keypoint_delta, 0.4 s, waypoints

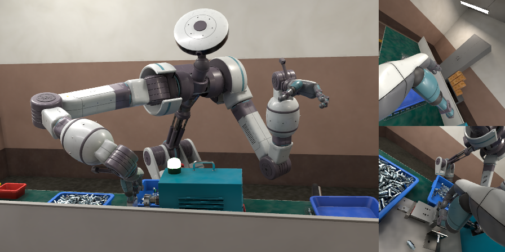R -228 634 1424, 3 99 15, 21 -15 97, 0, tips 24 46 132, 27 71 135, 8 56 78. L 398 292 1487, -42 24 -88, -91 -4 42, 119, tips 21 13 152, 30 -130 154, 6 -130 154. Camera 720, -1 25 97, 100 4 0

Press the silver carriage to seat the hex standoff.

R500500500499501494501500506t500493501i500503500m500500500 L500500500
